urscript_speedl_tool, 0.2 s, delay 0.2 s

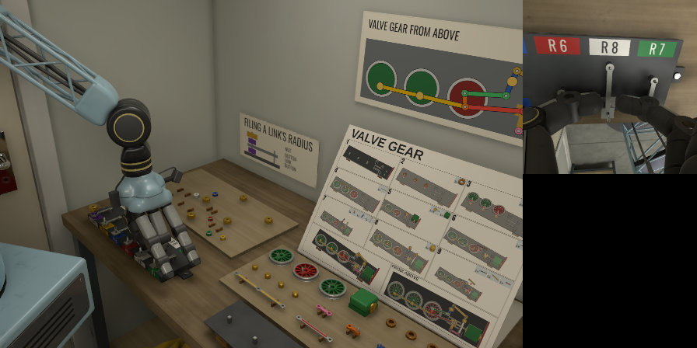R -229 583 831, 7 99 -8, 68 -10 -73, 14, tips 0 -20 158, 30 118 162, 0 17 160, -30 119 162. Base. Camera 612, 1 44 90, 100 -1 0

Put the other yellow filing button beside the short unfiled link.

speedl(in_tool([0.009, 0.005, -0.008, 0.00, 0.00, 0.04]), a=5)
rq_move(232)
set_thumb([0.000, 0.000, 0.000])
set_index([0.000, 0.006, -0.006])
set_middle([0.000, 0.000, 0.000])
set_ring([0.000, 0.006, -0.006])
set_base([0.000, 0.000, 0.00])
